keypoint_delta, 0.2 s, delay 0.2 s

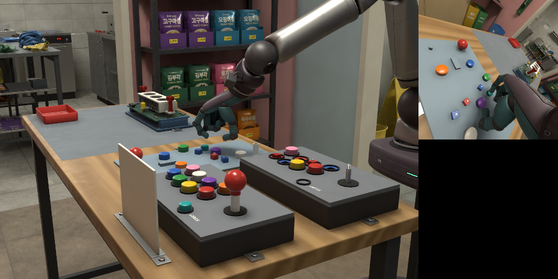R 13 329 1138, 1 100 0, -87 0 50, 24, tips 16 20 106, 17 74 108, 7 43 74, -10 41 65, -22 39 59. Camera 363, 0 28 96, 100 1 0

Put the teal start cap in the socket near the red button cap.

R472516536507501509490501492t500500501i500500500m500500500l500500500
